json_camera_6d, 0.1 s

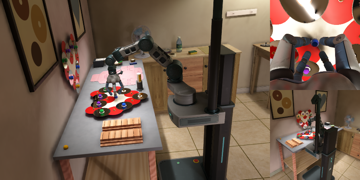R -152 22 1756, 8 91 42, 10 41 -91, 42, tips 0 -30 157, 31 0 158, 0 31 158, -30 0 158. Base. Camera 793, -9 -91 -41
{"arm": {"position": [-0.152, 0.022, 1.756], "rotation": [0.991, -0.120, 0.059, 0.103, 0.407, -0.907], "gripper": 0.042, "thumb": [0.000, -0.030, 0.157], "index": [0.031, 0.000, 0.158], "middle": [0.000, 0.031, 0.158], "ring": [-0.030, 0.000, 0.158]}, "base": [0.000, 0.000, 0.000]}

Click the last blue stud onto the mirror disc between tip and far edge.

{"arm": {"position": [-0.152, 0.027, 1.760], "rotation": [0.994, -0.090, 0.063, 0.093, 0.396, -0.913], "gripper": 0.042, "thumb": [0.000, -0.030, 0.157], "index": [0.031, 0.000, 0.158], "middle": [0.000, 0.031, 0.158], "ring": [-0.030, 0.000, 0.158]}, "base": [0.000, 0.000, 0.000]}
